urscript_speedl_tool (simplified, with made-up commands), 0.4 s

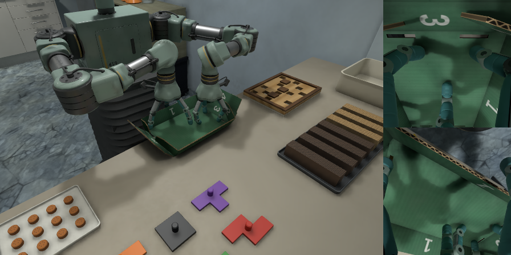R -85 511 721, 0 100 0, 76 0 65, 142, tips 0 -83 146, 71 41 147, -71 41 146. L 59 527 746, -1 100 0, 94 1 -33, 68, tips 0 42 147, 36 -21 146, -37 -21 146. Base. Camera 1364, 0 61 79, 100 1 0

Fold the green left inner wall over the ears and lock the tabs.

right: speedl(in_tool([-0.054, 0.001, 0.049, 0.00, 0.00, 0.00]), a=5)
right: rq_move(0)
right: set_thumb([0.000, 0.004, 0.000])
right: set_index([0.000, 0.000, 0.000])
right: set_middle([0.000, 0.000, 0.000])
left: speedl(in_tool([0.000, 0.002, -0.022, 0.00, 0.00, 0.00]), a=5)
left: rq_move(127)
left: set_thumb([0.000, 0.000, 0.000])
left: set_index([0.002, 0.002, -0.001])
left: set_middle([0.000, 0.000, 0.000])
set_base([0.000, 0.000, 0.000])
